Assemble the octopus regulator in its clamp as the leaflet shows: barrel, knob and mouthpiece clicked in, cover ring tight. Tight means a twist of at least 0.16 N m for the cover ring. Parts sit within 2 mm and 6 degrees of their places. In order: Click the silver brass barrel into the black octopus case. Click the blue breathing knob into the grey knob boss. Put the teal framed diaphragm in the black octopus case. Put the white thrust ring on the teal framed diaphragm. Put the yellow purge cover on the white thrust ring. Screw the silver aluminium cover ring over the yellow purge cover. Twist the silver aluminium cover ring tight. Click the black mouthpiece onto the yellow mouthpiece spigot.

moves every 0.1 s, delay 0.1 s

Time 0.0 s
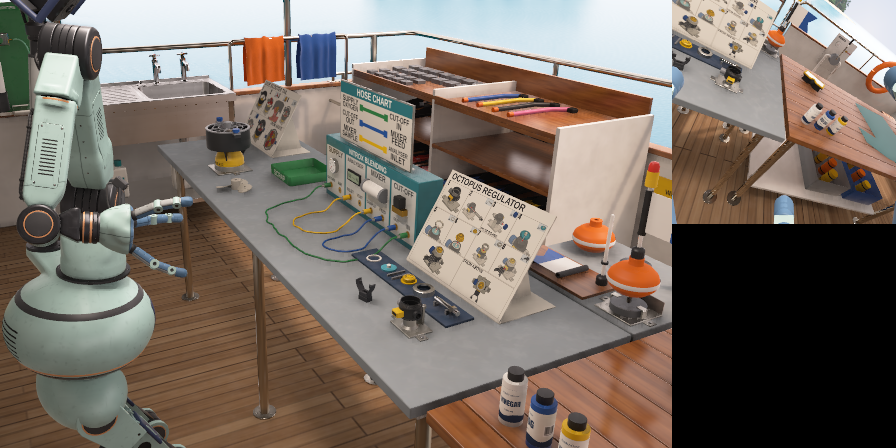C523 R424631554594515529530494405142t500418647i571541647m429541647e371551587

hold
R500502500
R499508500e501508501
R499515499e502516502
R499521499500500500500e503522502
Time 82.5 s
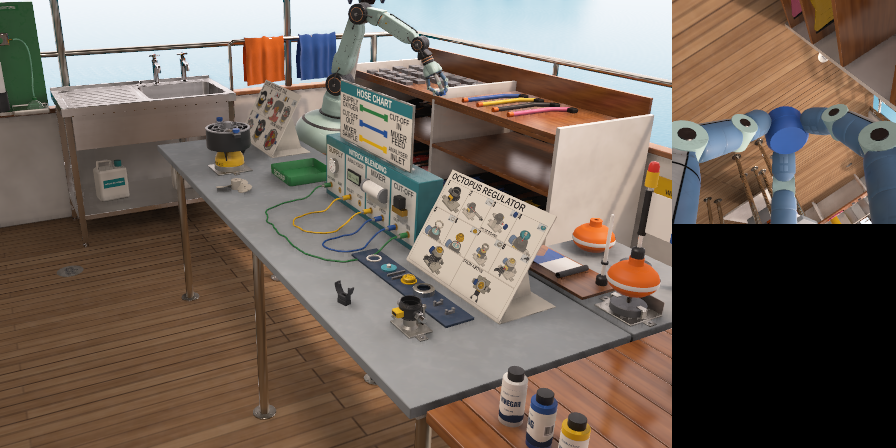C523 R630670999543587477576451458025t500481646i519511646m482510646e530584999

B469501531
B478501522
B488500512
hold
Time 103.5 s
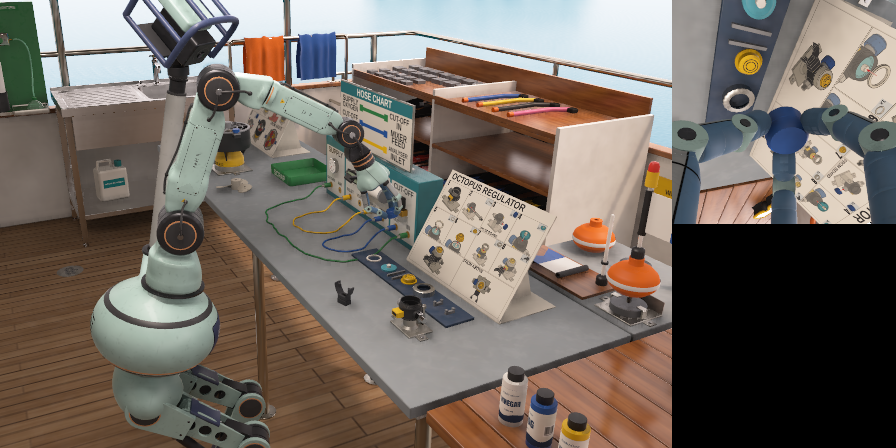C523 R536671683547588503584454530025t500481645i519511646m482510646e428584664

R498509477476487502500
R498511478475488504500
R499512480476488506500
R500512481477489509500
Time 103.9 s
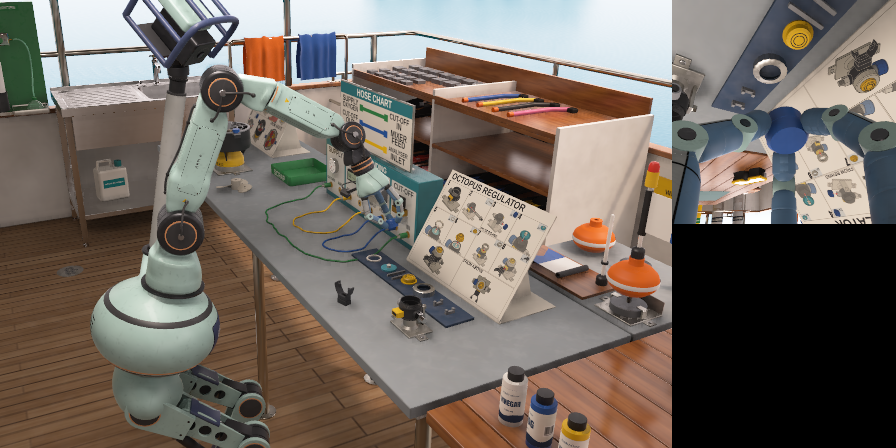C523 R536674673545587482577472558025t500481645i519511646m482510646e430585665

R500512482478490513500
R500512484479490515500m521491489
R500512485480490517500
R500512485481490519500
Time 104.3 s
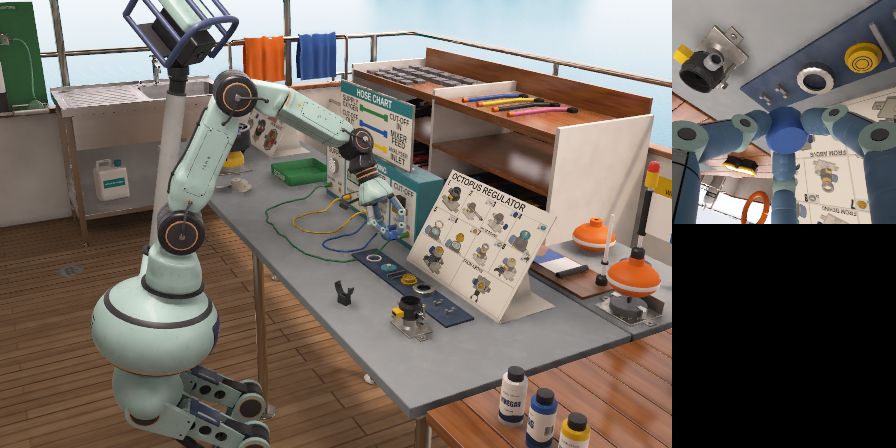C523 R535680664535585460567507574025t500481645i519511646m482510646e438588668

R500512486482490518500
R500513486482489517500
R499514485481488515500
R499516485481486513500
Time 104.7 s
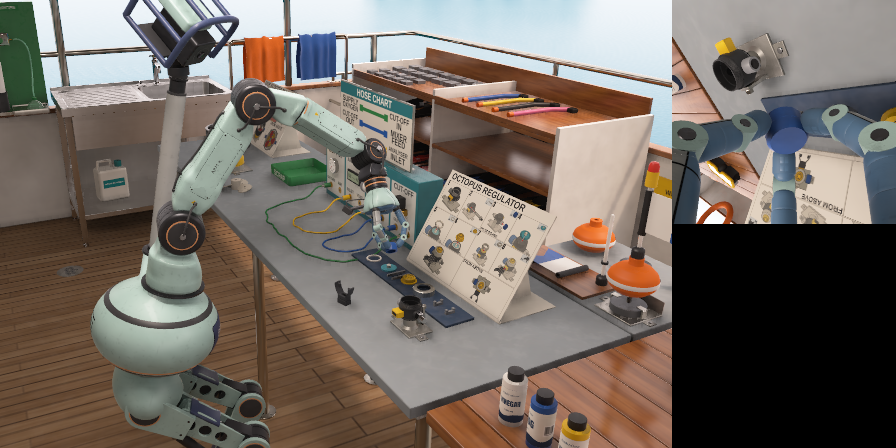C523 R535685657520579442547544576025t500481645i519511646m482510646e449594671

R499517485481485511500
R498518484481485510500
R498519485482485509500
R498520486482484509500
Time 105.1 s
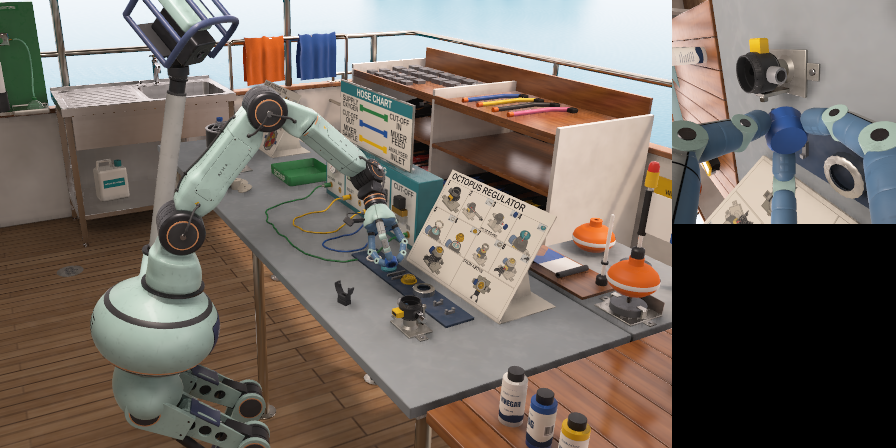C523 R534692649522563426521571567025t500481645i519511646m482510646e455599674

R498520487482484508500
R498520487482484507500
R499520487484486506500
R501518487487489505500
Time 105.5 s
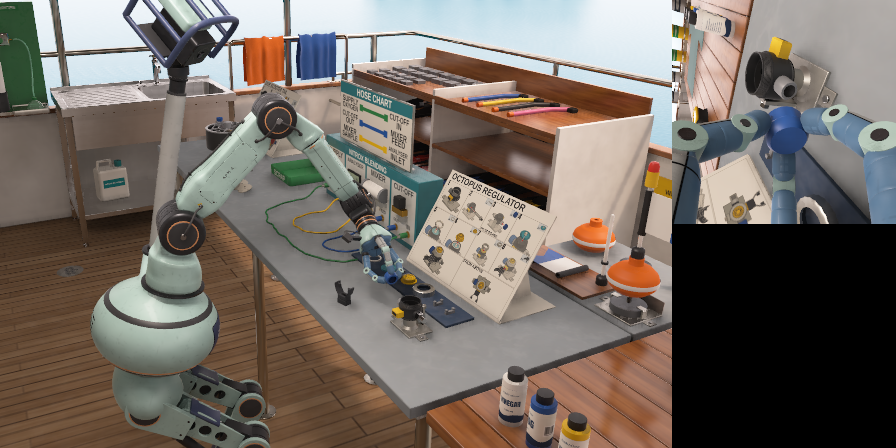C523 R534699644532547418499587550025t500481645i519511646m482510646e461604676

R502514489491492504500
R502511491494494503500
R501507493
R501504495
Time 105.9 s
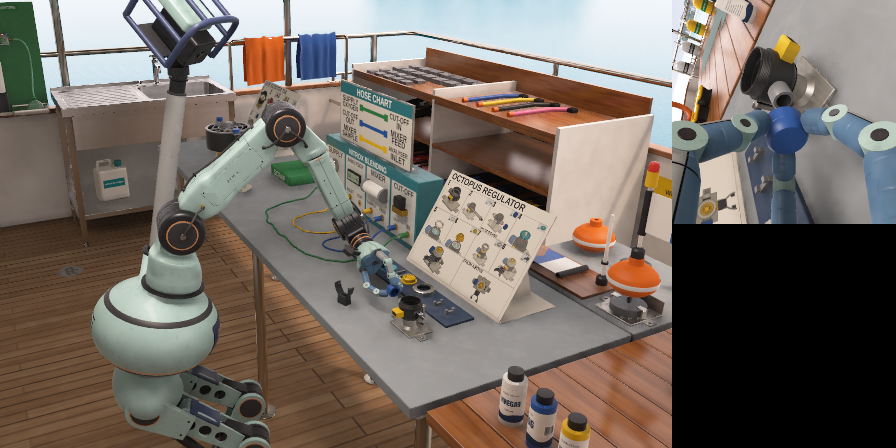C523 R535705638542535417486593533025t500481645i519511646m482510646e466610677

hold
hold
hold
R502500495500499500500
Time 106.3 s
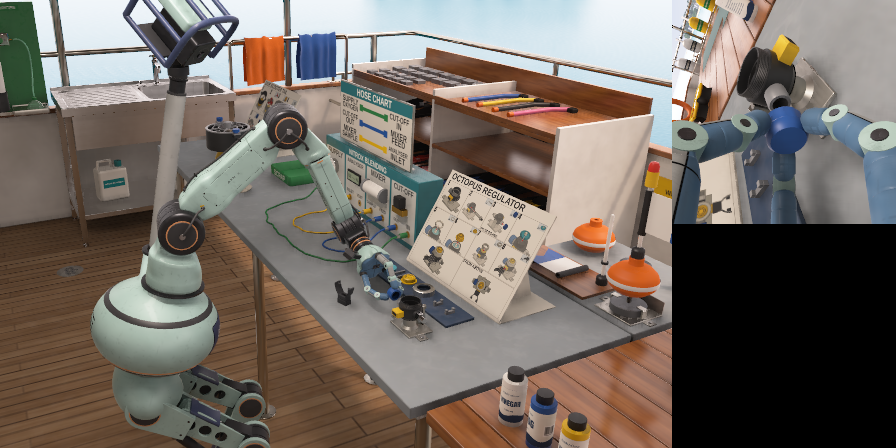C523 R535707637543534417485594531025t500481645i519511646m482510646e467610676

R504501490501498500500
R504501488
R504500490
R504500493
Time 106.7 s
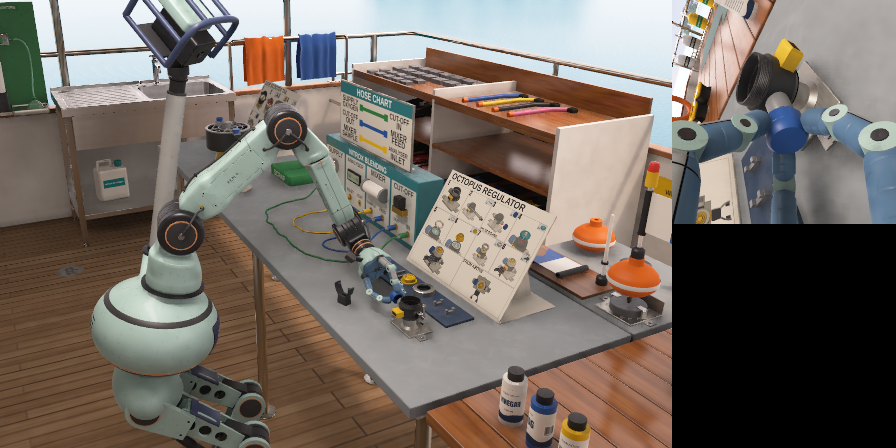C523 R537707633545535418484594532025t500481645i519511646m482510646e467610674

R503500495
R502501496
hold
R501501499
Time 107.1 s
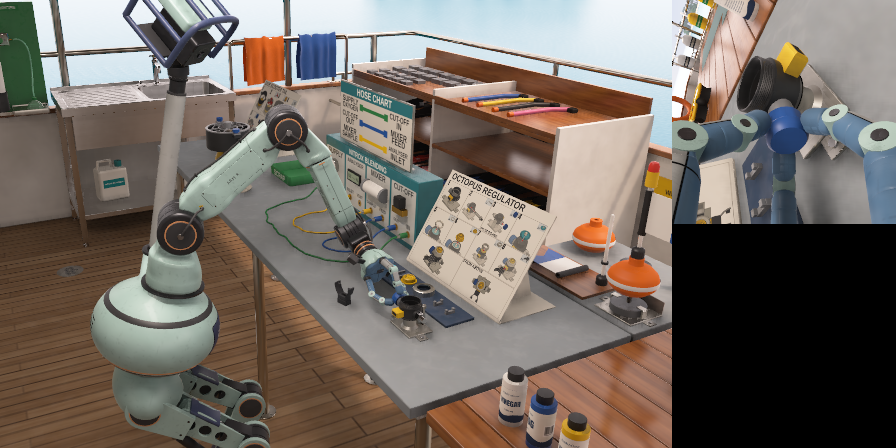C523 R538708631545535418484594532025t500481645i519511646m482511646e468610673

R501501499
R500502499499500500500
R500503499498500499500
R500503500496500498500
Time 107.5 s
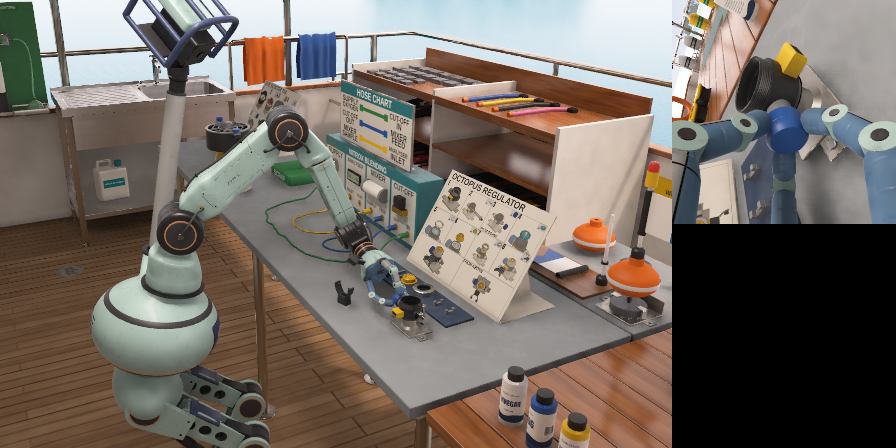C523 R538708630545534417485594531025t500481645i519511646m482511646e468611673

R500502501495500497500
R500502500494500497500
R500502500494500497500
R501500499
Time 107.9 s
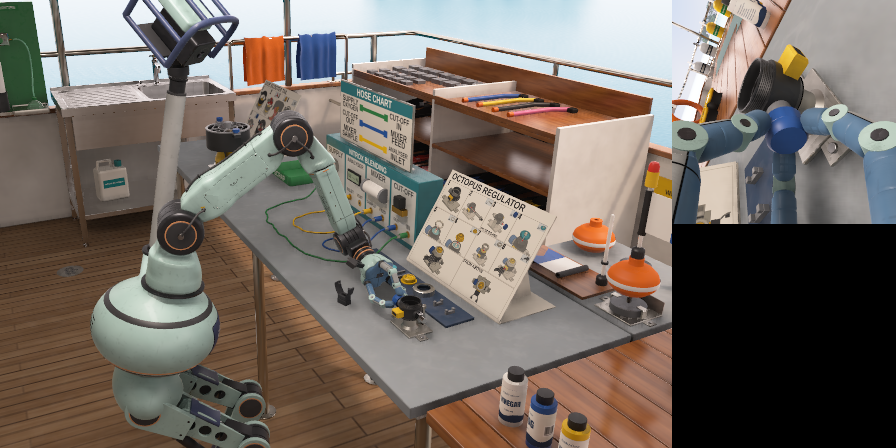C523 R538709630546526415488597523025t500481645i519511646m482511646e471615674

R502499496
R503499494
R504500493
R504500493t499513494i480489489m522492489
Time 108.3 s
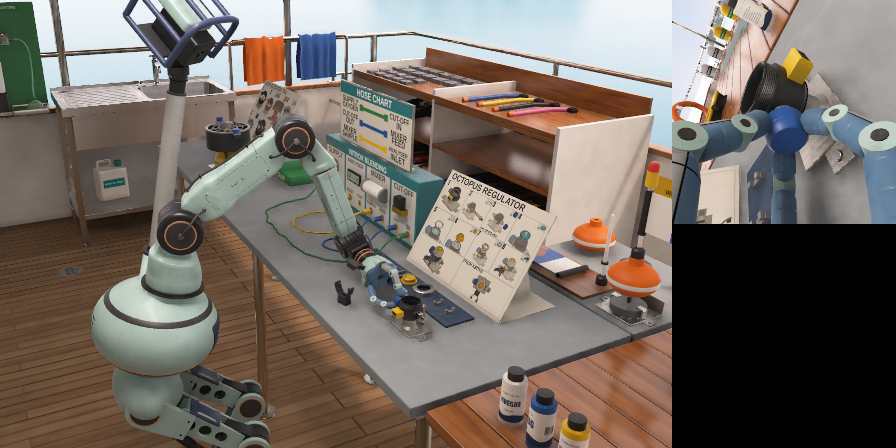C523 R539709629546524415489597522025t500481645i519511646m482511646e472616674

R504500492
R505500491
R505500491
Ri480487489m519487489
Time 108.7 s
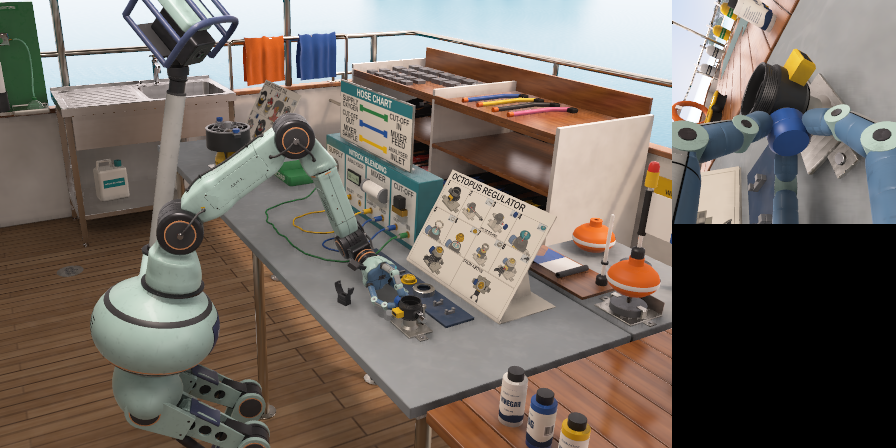C523 R539708628546524415489597522025t500482645i519513646m483512646e472616673

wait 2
R502500496
R500500499
R500500501
R499500502
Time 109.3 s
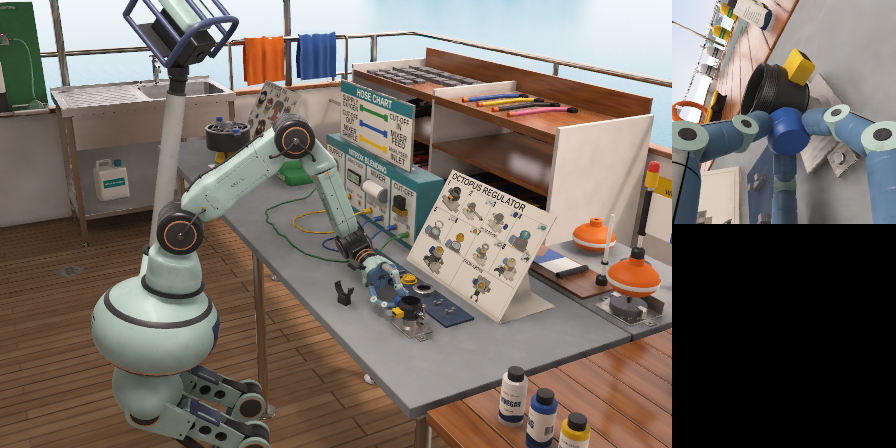C523 R539708628546524415489597522025t500482645i519512645m482511646e472616673

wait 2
R500499500t500510495i485491493m515492492
R501499499t500503499i495497498m505497498
R500499501t500499500i501500500m499500500
R498499505t500497500i502501500m497501500
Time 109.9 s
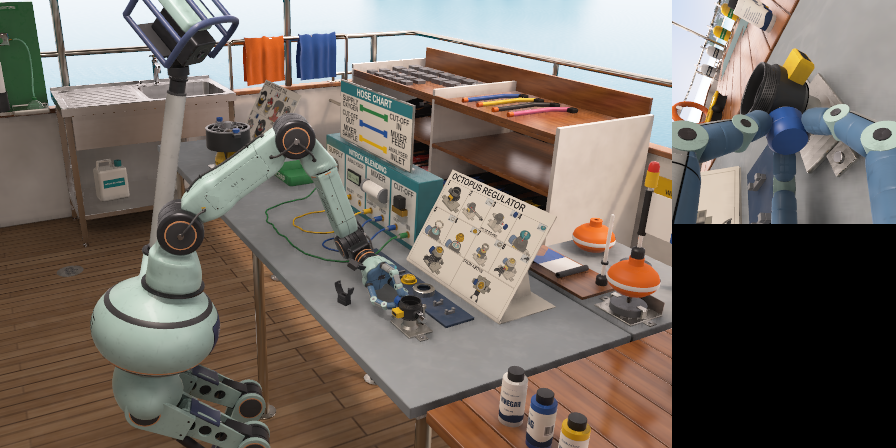C523 R539708628546524415489597521026t500482645i519512646m482511646e472616673

R495498510t500495500i504502500m496502500
R493496514t500490501i507504500m493504500
R492490515i505503500
R493483514i503501500
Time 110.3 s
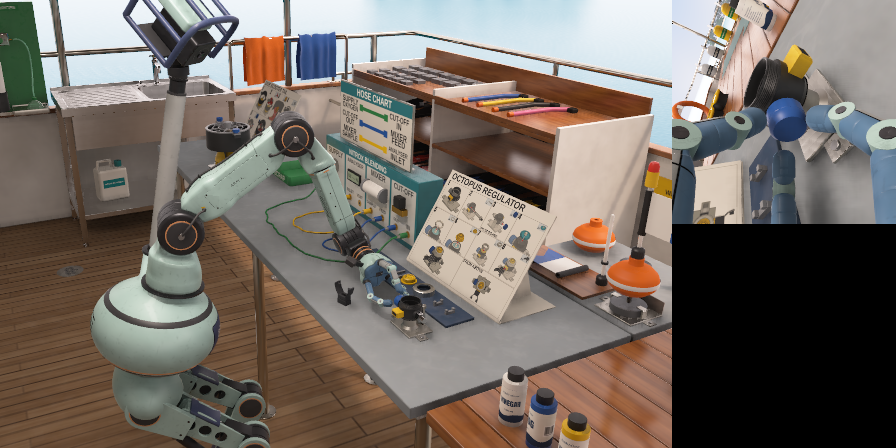C523 R538708631546524415490597522033t500477646i523514646m478512646e471615675

R494475512
R495472510499500500500t500499500
R496477507t500499500
R498485504
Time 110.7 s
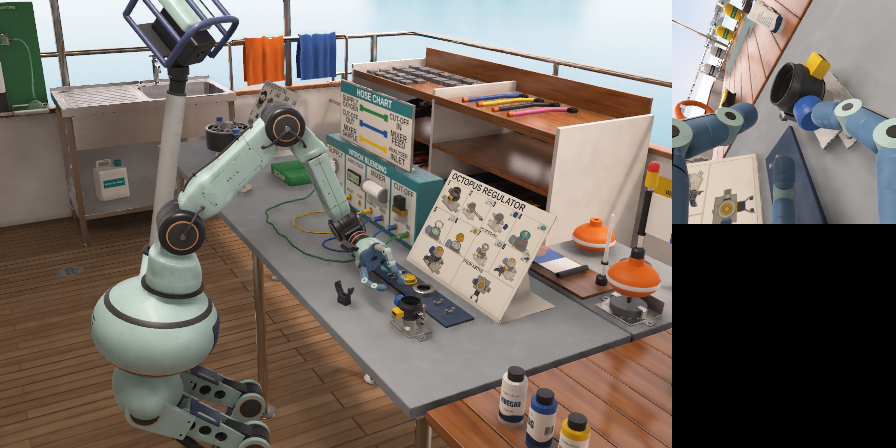C523 R535699637546524415490597522045t500470647i527515646m473515646e464608677

R499492502
hold
hold
hold
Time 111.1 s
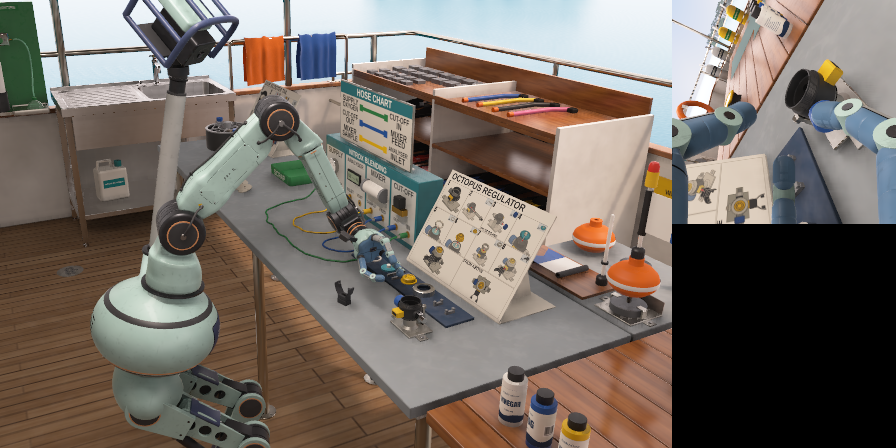C523 R534693639546523415489597521046t500469647i527515646m473515646e462605677

Rt500497501i502501501m498501501
Rt500485504i513507504m487507504
Rt500468504i528516504m472516504
Rt500460501i538522500m462522500
Rt500466496i532519496m468519496
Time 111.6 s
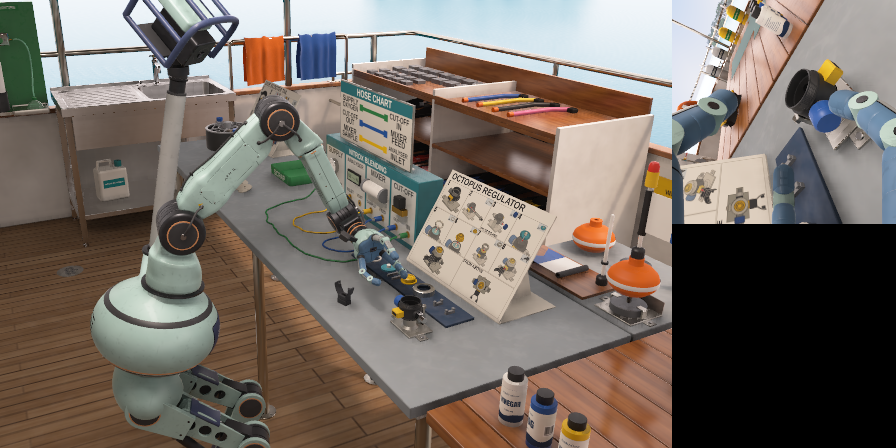C523 R534693639546523414490597521074t500454651i539522650m461522650e462605677

Rt500479495
Rt500490497
hold
Rt500498500
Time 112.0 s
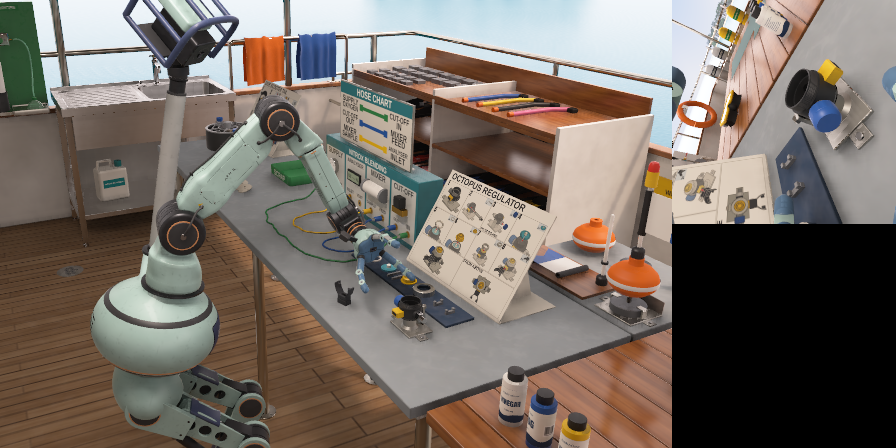C523 R534693639546523415490597521142t500419647i570541647m430541647e462605677

hold
hold
R500498502502501500500t500513500i489494500m510494500
R501496505504503500500
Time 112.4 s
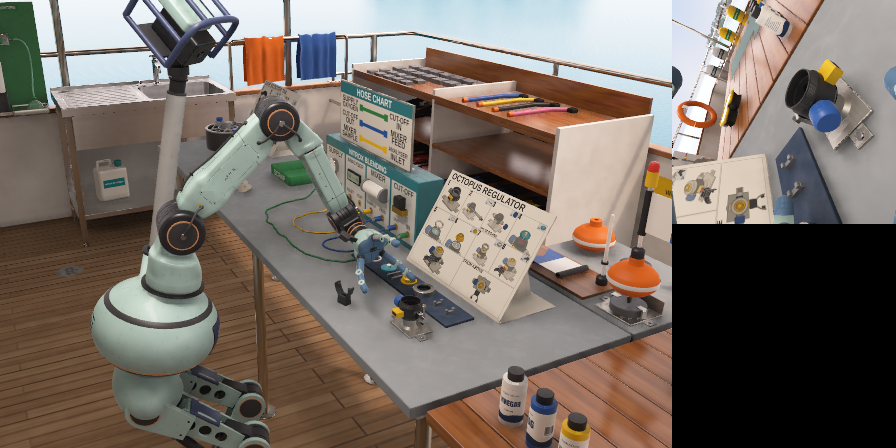C523 R534693639546524414489597521142t500418647i570541646m430541647e462605677

R501494510506506501500t500511500i490494500m509494500
R501493515509509502500t500507499i491494499m509495499
R502492520513512502500t500506500i490494500m509495500
R502492524516514501500t500505500i490494500m510495500
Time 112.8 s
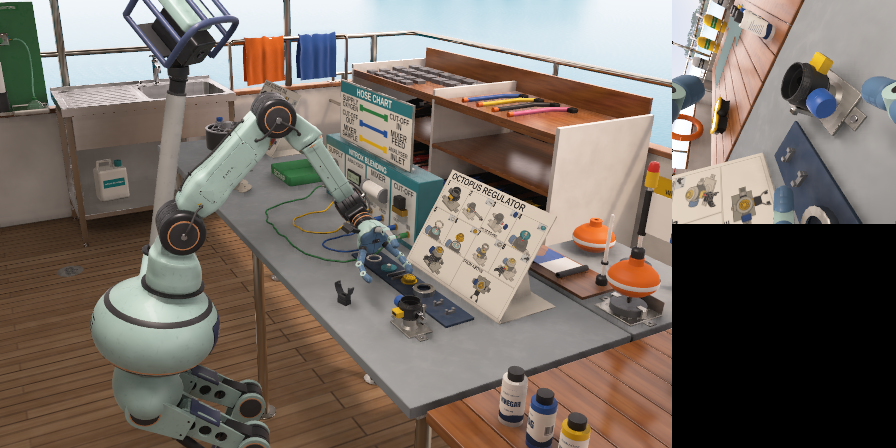C523 R534691644536534413491594533115t500433647i556532646m443533647e459604677

R502493528519515501500t500506500i489494500m510494500
R502496529520515500500t500507500i489494500m510494500
R503499529520514499500t500508500i489494500m510494500
R503501529521513498500t500509500i489494495m510494497
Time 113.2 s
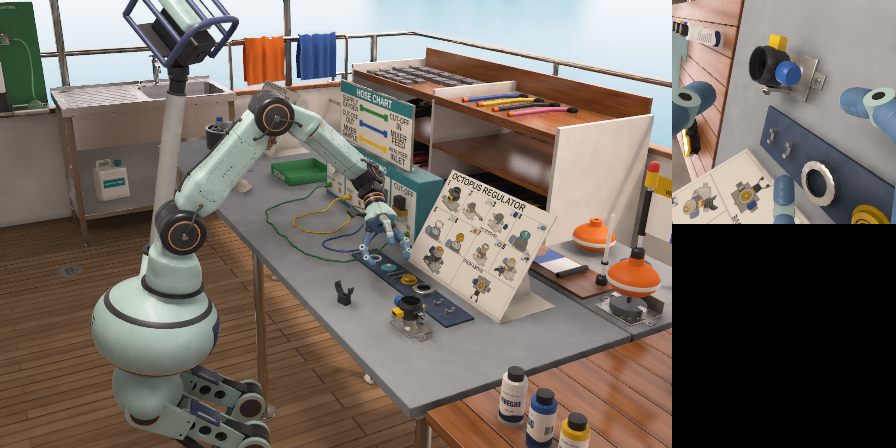C523 R534689657518558421501580559091t500441647i543525646m455526647e458603679

R502503527521512496500t500509500i490494491m510494493
R501504526521511493500t500509500i489493487m510494490
R500505524521509490500t500509499i490494491m511494489
R500505522521508488500t500512492i491495494m510494492
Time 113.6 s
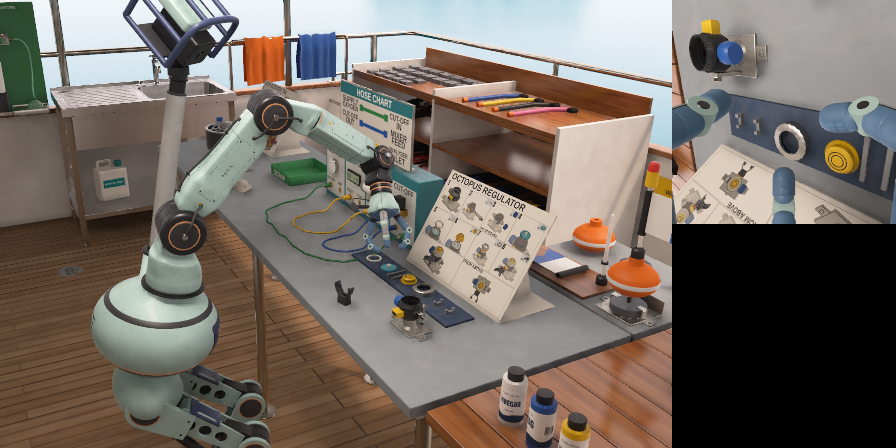C523 R535691668511577437516561578066t500451647i531518638m467519640e457602678

R499506521521507487500t500512489i491495498m509495496
R499508521521507488500t500512488i495497500m508495499
R500510522521507492500t500511493i496497500m505497500
R501511523522507495500t500508496i496498500m505497500
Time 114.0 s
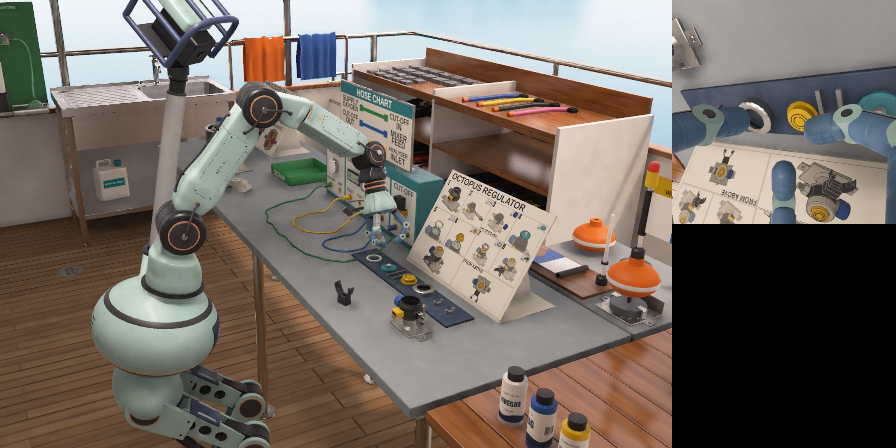C523 R535695680521591465536526590037t500468635i520512633m479512633e451596675

R501513523522508499500t500506499
R500515522522508502500t500505500
R501515520519507503500t500505500
R501513516515506503500t500503499i499499499m502499499
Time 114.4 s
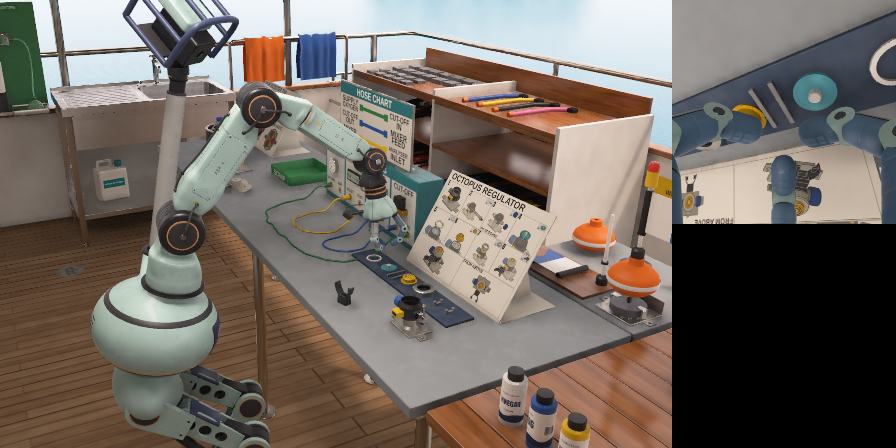C523 R535701691520598492547497588026t500476633i517510633m483510633e451596673

R500510511510505502500t500505497i494497496m506497496
R500507506507503501500t500501499i498499499m502499499
Rt500504498i494497497m506497496
Rt500500501i501500501m500500501
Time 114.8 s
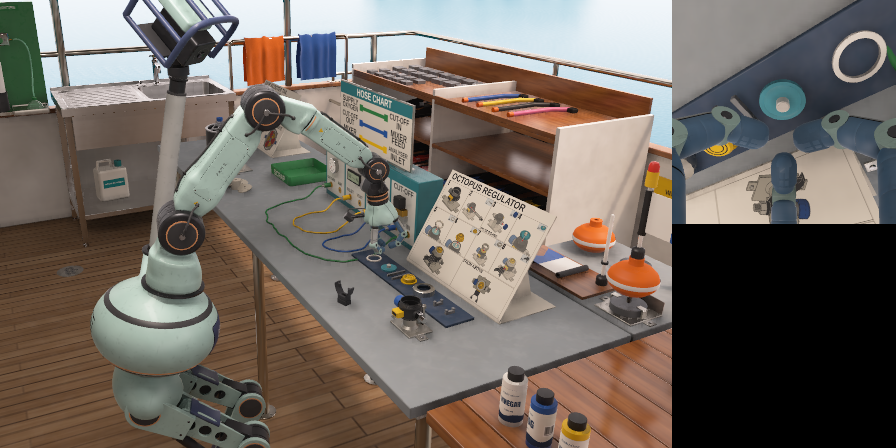C523 R535705696517598505553487584019t500480631i514508631m486508631e454598672

Rt500501502i503502502m497502502
hold
R501501500t500500501
R502504501499500503500
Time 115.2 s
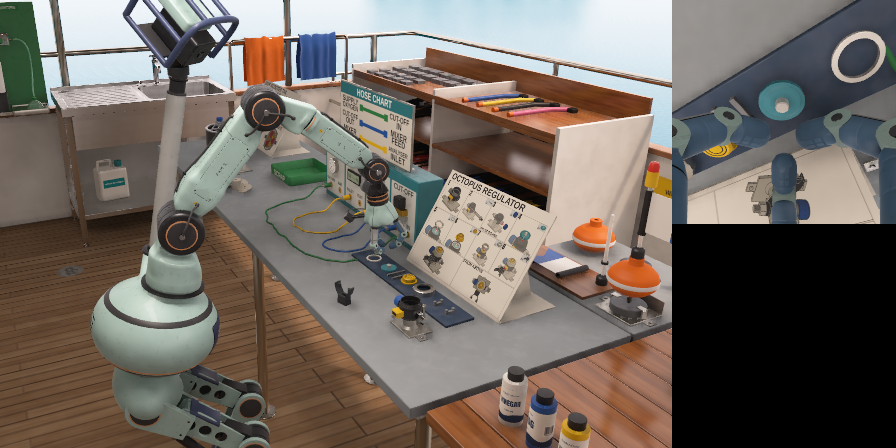C523 R535705696517598505553487584020t500481633i515509632m485509632e454598672

R503509501499500505500
R505517501498500508500
R507523500497500510500
R507524500497500509500
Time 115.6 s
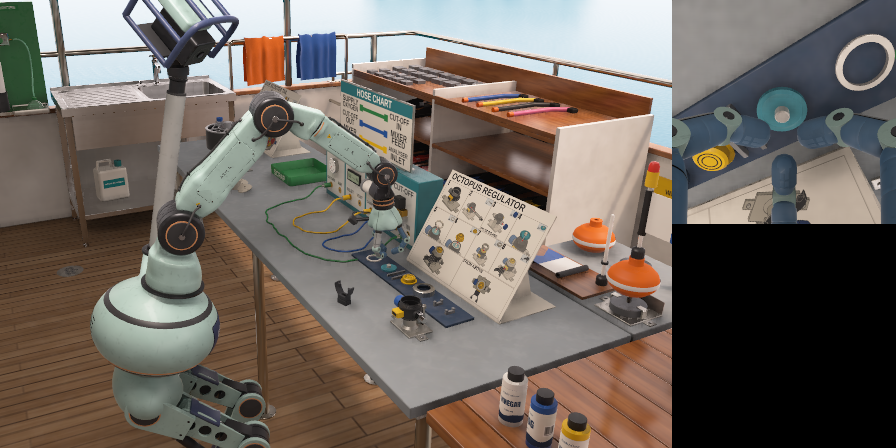C523 R537710696508600503554494584022t500481633i516510632m484509632e459602674

R505521501498500506500
R502516501
R500511500
R499506500
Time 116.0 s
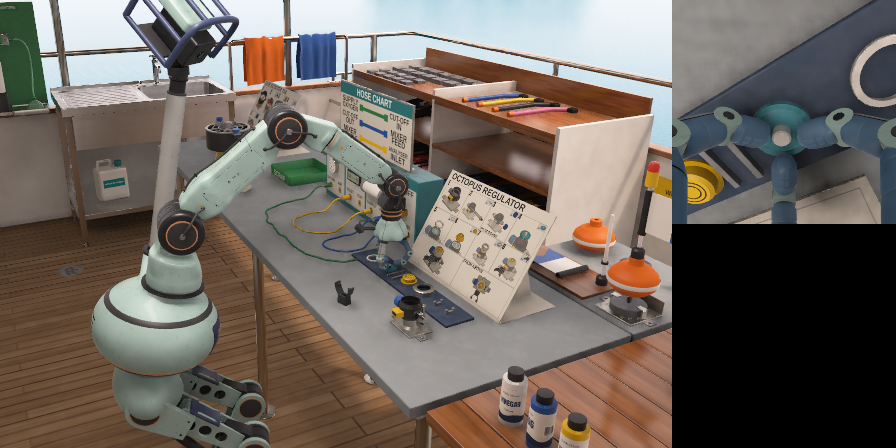C523 R538718696500600500554500584022t500481633i516510632m484509632e467610676

R500504500
R500502500
hold
Rt500505500i496497500m504498500
hold
Rt500505500m504498500
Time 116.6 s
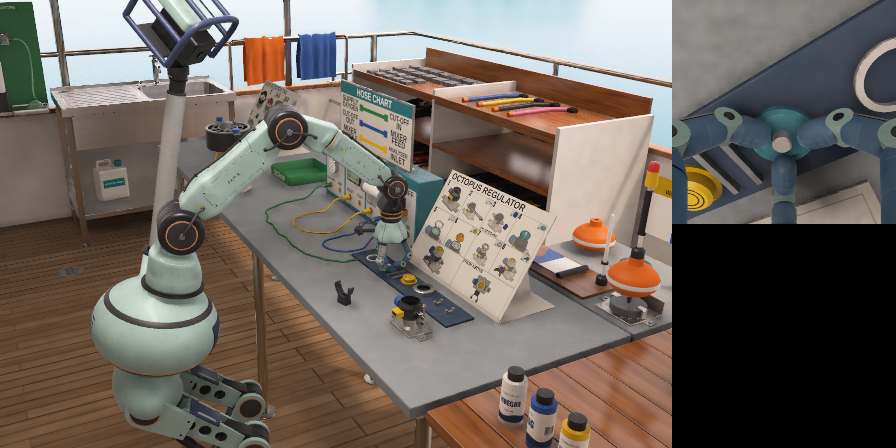C523 R538719696500600500554500584021t500481632i516510632m484509632e467611676

Rt500501501i496498501m504498501
Rt500498501i496498501m504498501
Ri501500500m504497500
Rt500501499i499500499m501499499
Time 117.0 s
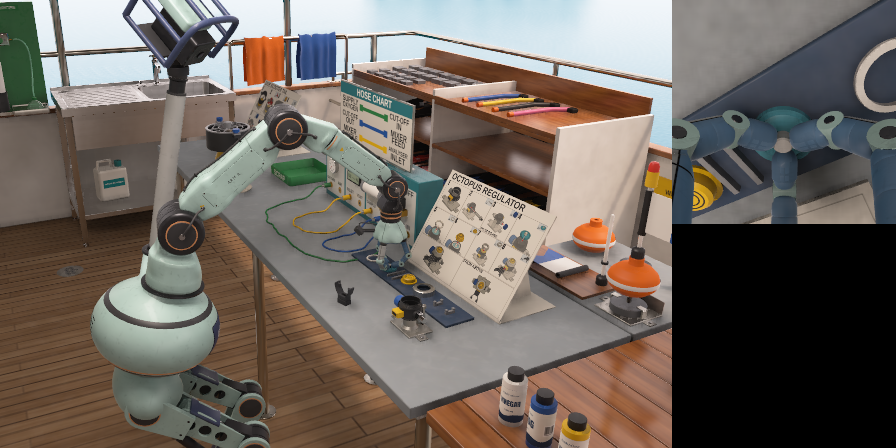C523 R538719696500600500554500584011t500486632i511507632m489507632e467611676

Rt500504498i496498497m503498497
Rt500505498i494497497m504498497
Rm504497497
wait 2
R500500500
R500498500
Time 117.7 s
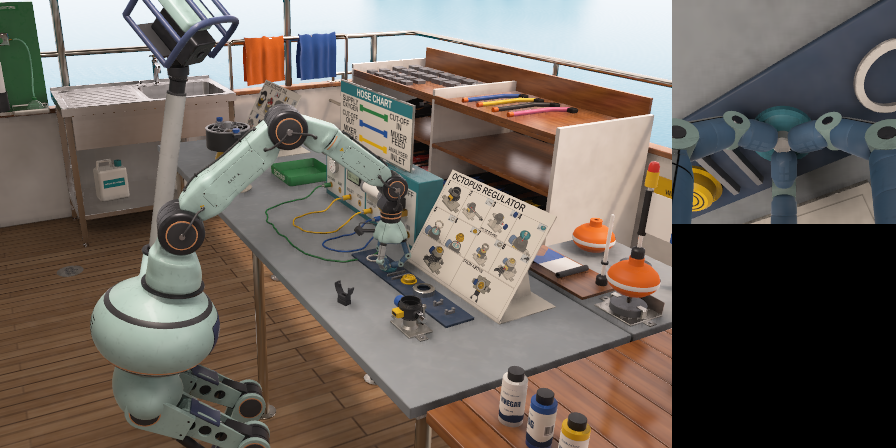C523 R538719696500600500554500584009t500486632i510506632m490506632e467611676

R500494499
R500489497501499498500
R500481492502498494500
R500474486502496489500
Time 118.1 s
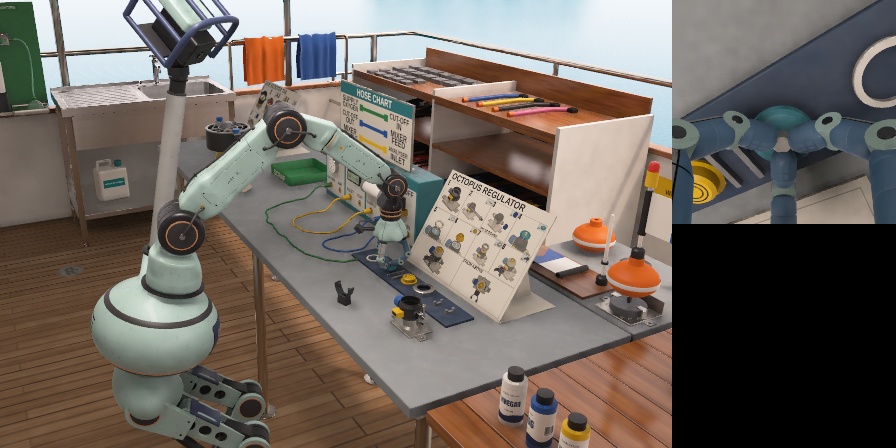C523 R538717696501600501553499585009t500486632i510506632m490505632e466609675

R500469477502494485500
R501466469501493481500
R501467461500492480500
R501471456498491481500
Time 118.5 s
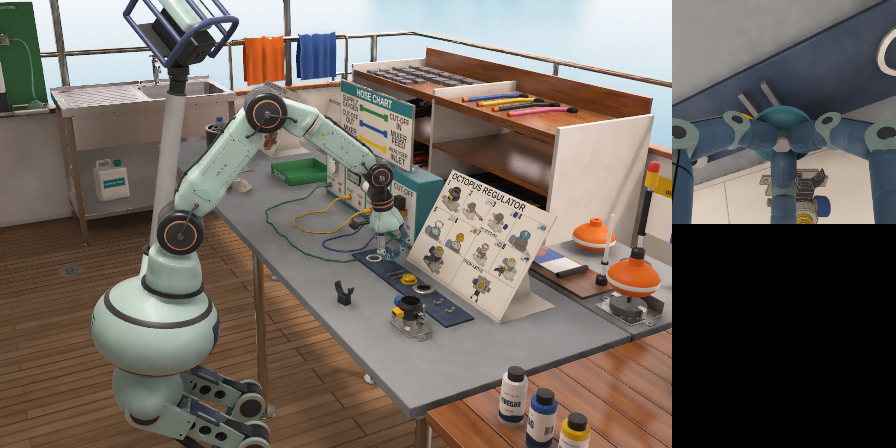C523 R539706688519598504546487588009t500486632i510506632m490505632e453597669

R503476451496492484500
R503481449494492489500
R504486446493492495500m505499497
R505490444492492501500
